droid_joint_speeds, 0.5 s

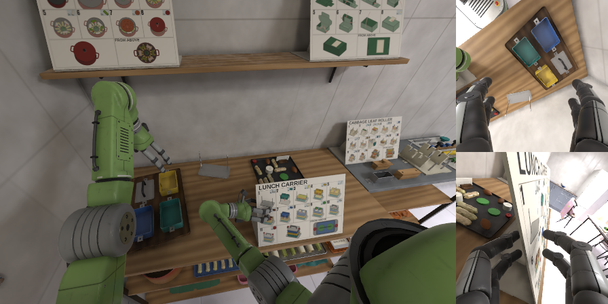R joints -17 -16 64 35 62 137 -65, 449 -314 1007, -7 -94 -35, -90 -9 43, 36, tips 18 -26 147, 18 26 147, -18 26 147, -18 -26 147. L joints -10 38 66 24 108 161 -13, 641 99 1265, 17 -3 -99, 65 75 9, 126, tips 18 74 147, 18 -74 147, -18 -74 147, -18 74 147. Torso joints 829. Base. Camera 115 -28 1686, 72 -25 -65, -32 -95 0

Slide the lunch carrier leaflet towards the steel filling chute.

[0.00, 0.00, 0.00, 0.00, 0.00, 0.00, 0.00, 0.85, 0.000, 0.018, -0.001, 0.000, -0.018, 0.000, 0.000, -0.018, 0.000, 0.000, 0.018, 0.000, 0.00, 0.00, 0.00, 0.00, 0.00, 0.00, 0.00, 0.00, 0.000, 0.000, 0.000, 0.000, 0.000, 0.000, 0.000, 0.000, 0.000, 0.000, 0.000, 0.000, 0.000, 0.000, 0.000, 0.000]
